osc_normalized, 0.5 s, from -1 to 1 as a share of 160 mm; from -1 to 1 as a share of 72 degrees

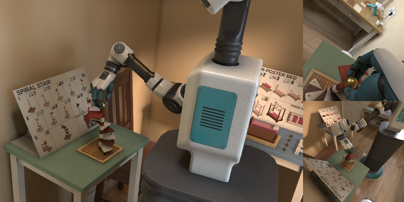R 482 -334 230, 0 1 -100, 26 96 1, 19, tips 15 30 124, 24 64 125, 6 64 125, -10 40 65, -22 39 59. Base. Camera -84 852 872, 26 -87 -42, -94 -33 10

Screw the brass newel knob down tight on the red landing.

[-0.002, 0.002, -0.005, -0.007, 0.005, -0.462, 0.93, 0.001, 0.006, -0.003, -0.004, -0.012, -0.003, 0.001, -0.007, -0.003, 0.000, -0.005, -0.024, 0.004, 0.000, -0.016, 0.000, 0.000, 0.000]
